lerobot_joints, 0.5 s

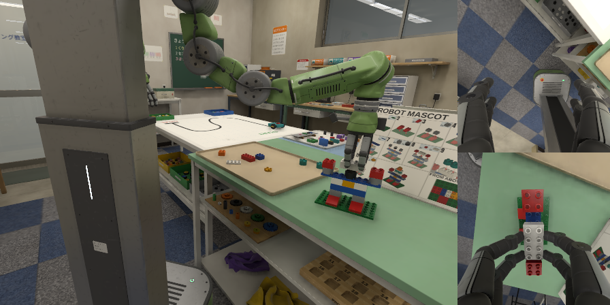R joints 88 9 41 57 130 135 61, 100 -677 138, 0 0 -100, 94 -33 0, 25, tips 18 -20 146, 18 21 146, -18 20 146, -18 -21 146. L joints 6 -46 95 68 70 -159 154, 396 229 242, 0 0 -100, 0 -100 0, 126, tips 18 74 147, 18 -74 147, -18 -74 147, -18 74 147. Torso joints 743. Base. Camera -630 -495 369, 92 25 -30, 27 -96 1
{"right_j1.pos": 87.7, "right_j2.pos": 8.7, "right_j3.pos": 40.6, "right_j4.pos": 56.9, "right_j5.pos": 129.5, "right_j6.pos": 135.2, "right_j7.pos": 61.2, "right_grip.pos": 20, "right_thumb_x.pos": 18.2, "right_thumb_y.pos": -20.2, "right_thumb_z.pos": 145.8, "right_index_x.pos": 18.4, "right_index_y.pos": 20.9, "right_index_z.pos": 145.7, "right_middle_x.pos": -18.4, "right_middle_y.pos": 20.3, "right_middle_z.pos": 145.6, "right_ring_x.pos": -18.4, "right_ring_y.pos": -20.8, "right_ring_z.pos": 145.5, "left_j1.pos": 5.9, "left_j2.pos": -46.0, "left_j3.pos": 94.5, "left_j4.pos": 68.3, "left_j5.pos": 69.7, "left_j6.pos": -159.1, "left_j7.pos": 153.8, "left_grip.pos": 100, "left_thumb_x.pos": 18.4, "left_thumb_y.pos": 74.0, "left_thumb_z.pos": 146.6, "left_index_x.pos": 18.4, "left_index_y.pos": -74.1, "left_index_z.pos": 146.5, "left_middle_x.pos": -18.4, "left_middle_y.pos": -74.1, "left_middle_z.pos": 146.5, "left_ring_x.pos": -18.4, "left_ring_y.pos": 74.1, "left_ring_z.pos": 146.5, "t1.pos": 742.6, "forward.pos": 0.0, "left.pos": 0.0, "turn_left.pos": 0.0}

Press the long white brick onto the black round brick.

{"right_j1.pos": 87.5, "right_j2.pos": 8.5, "right_j3.pos": 39.4, "right_j4.pos": 57.6, "right_j5.pos": 130.6, "right_j6.pos": 133.6, "right_j7.pos": 62.5, "right_grip.pos": 8, "right_thumb_x.pos": 18.2, "right_thumb_y.pos": 2.1, "right_thumb_z.pos": 135.9, "right_index_x.pos": 18.4, "right_index_y.pos": -12.0, "right_index_z.pos": 130.5, "right_middle_x.pos": -18.4, "right_middle_y.pos": -13.0, "right_middle_z.pos": 129.5, "right_ring_x.pos": -18.4, "right_ring_y.pos": 11.8, "right_ring_z.pos": 129.7, "left_j1.pos": 5.8, "left_j2.pos": -46.0, "left_j3.pos": 94.5, "left_j4.pos": 68.3, "left_j5.pos": 69.7, "left_j6.pos": -159.1, "left_j7.pos": 153.9, "left_grip.pos": 100, "left_thumb_x.pos": 18.4, "left_thumb_y.pos": 74.0, "left_thumb_z.pos": 146.6, "left_index_x.pos": 18.4, "left_index_y.pos": -74.1, "left_index_z.pos": 146.5, "left_middle_x.pos": -18.4, "left_middle_y.pos": -74.1, "left_middle_z.pos": 146.5, "left_ring_x.pos": -18.4, "left_ring_y.pos": 74.1, "left_ring_z.pos": 146.5, "t1.pos": 742.6, "forward.pos": 0.0, "left.pos": 0.0, "turn_left.pos": 0.0}
